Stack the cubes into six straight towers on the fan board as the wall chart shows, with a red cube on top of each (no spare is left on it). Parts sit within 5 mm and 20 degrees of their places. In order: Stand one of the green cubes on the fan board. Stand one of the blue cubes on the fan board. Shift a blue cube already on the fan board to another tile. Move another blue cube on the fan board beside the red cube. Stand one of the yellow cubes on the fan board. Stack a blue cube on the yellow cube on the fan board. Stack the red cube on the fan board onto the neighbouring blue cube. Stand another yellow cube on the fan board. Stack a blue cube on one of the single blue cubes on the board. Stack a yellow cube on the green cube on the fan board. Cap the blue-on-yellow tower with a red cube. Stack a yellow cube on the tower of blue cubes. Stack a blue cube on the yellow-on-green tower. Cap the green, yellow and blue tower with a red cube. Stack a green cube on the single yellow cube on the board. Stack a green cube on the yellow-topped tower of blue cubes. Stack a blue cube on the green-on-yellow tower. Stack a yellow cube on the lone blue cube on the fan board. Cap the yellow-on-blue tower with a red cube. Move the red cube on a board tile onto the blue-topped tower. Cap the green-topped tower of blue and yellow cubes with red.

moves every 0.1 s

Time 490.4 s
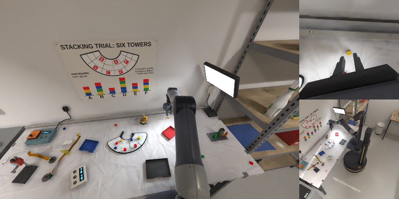C538 R544678420500600500588500548028e540586343 E492538

hold
hold
R500506499500501500500
R500513499
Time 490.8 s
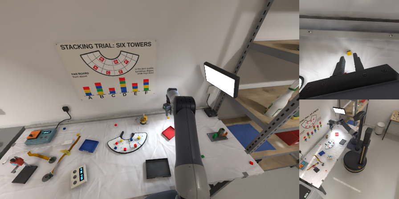C538 R544680420500600500588500547028e540586343 E492538

R501517499
R501517499
R500514499500501500500
R500510499
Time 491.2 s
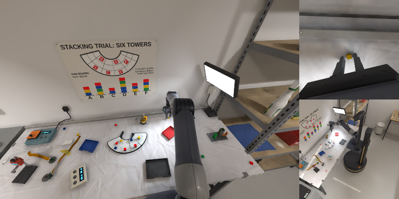C538 R544687420500600500589500546028e540590345 E492538

R500505500
R501502500
R500501499
hold
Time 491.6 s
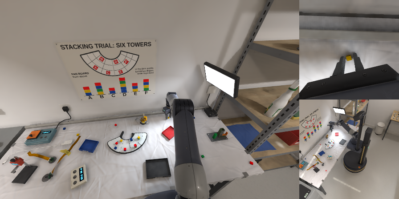C538 R544689420500600500589500546028e541592345 E492538

R500499499
R500499499500500500472
hold
R500499499
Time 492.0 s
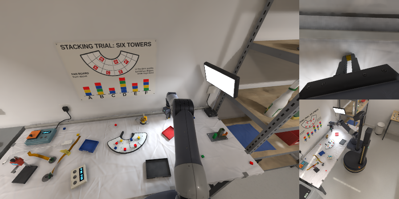C538 R544688420500600500589500546015e540592345 E492538

hold
hold
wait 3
R500492499
R498485497
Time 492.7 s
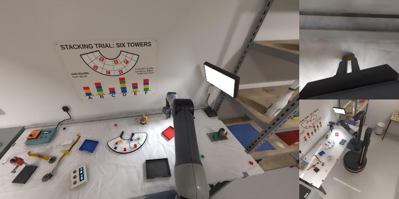C538 R544687420500600500589500546014e540591345 E492538

R487479489500499500500
R474478480
R465479473500498500500
R460482469500498500500
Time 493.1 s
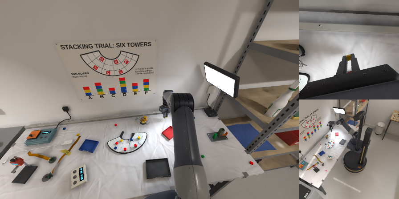C538 R534679413500600500588500548014e535578339 E492538

R459483467500498500500
R459484467
R458486467499498500500
R457489467
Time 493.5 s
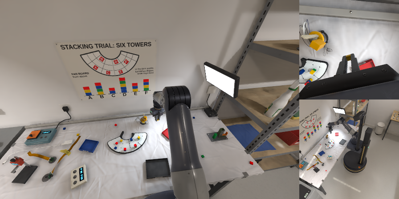C538 R516672399501600500586499550014e526565330 E492538

R458494467500498501500
R458498467500498501500
R458500467
R457500467500498500500
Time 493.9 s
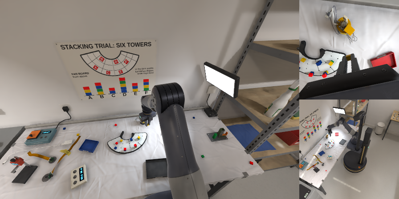C538 R497671385500600500585499552014e516558323 E492538

R458500466
R458500466499498501500
R460500468499498501500
R464500472
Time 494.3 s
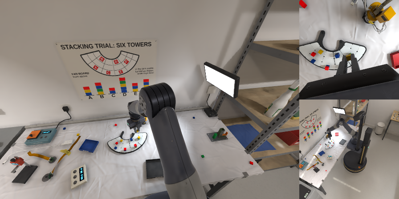C538 R479671371500600500584500555014e507555316 E492538

R473500478500499500500
R484500487
R493500493
hold
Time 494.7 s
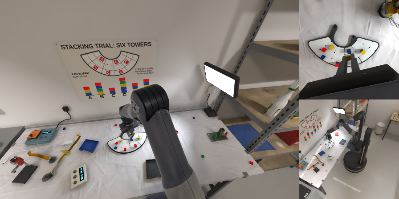C538 R470672364501600500583499556014e503555313 E492538

hold
hold
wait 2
R502499500
hold
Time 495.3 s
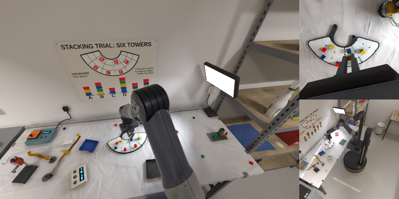C538 R471672364500600500583500556014e503555313 E492538

hold
hold
R501506499
R501512499500499500500
R501517499
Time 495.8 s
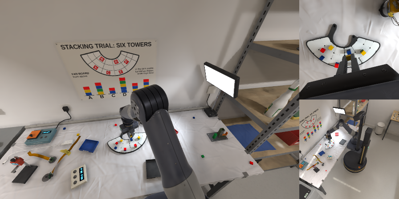C538 R471674364500600500583500556014e502556314 E492538

R501518499
R501514499
R501508499
R501505500
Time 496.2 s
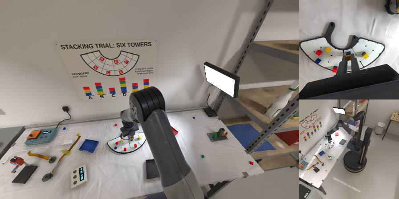C538 R471681364501600500583500556014e500559316 E492538

R501503500
hold
R501500499500500500514
hold
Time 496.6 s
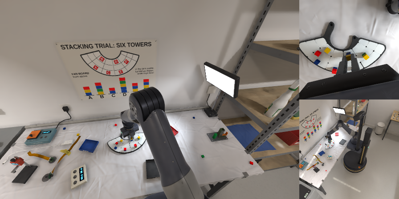C538 R471682364501600500583500556018e500560317 E492538

hold
hold
hold
hold
R501492500
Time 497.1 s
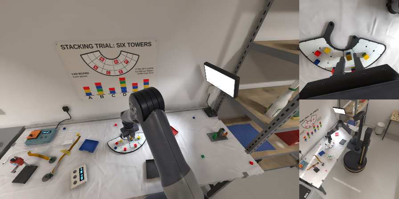C538 R471682364501600500583499556028e500560317 E492538

R503484500500500501500
R514479505501502501500
R526478511501504501500
R539484516501505501500
